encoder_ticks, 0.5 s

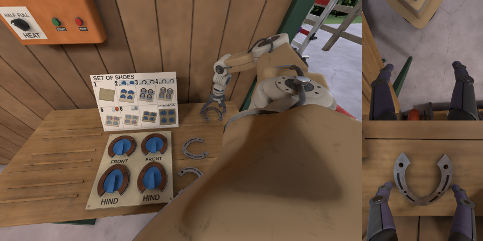R joints 86 80 -120 71 -56 10 44, 255 -638 18, 0 1 -100, 76 64 0, 126, tips 0 -73 146, 0 73 147. L joints 101 49 -118 124 -70 -6 111, 307 312 97, 0 0 -100, -63 77 0, 126, tips 0 74 147, 0 -73 147. Torso joints 537. Base. Head -52 49. Camera 66 -63 603, 40 -51 -76, -79 -61 0
3021,2962,679,2861,1416,2162,2552,126,0,-73,146,0,73,147,3196,2609,711,3457,1253,1984,3314,126,0,74,147,0,-73,147,537,0,0,2048,1452,2610

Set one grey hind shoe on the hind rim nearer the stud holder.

3013,2959,678,2860,1427,2163,2557,116,0,-67,146,0,65,147,3196,2610,711,3457,1253,1984,3314,126,0,74,147,0,-73,147,537,0,0,2048,1453,2610
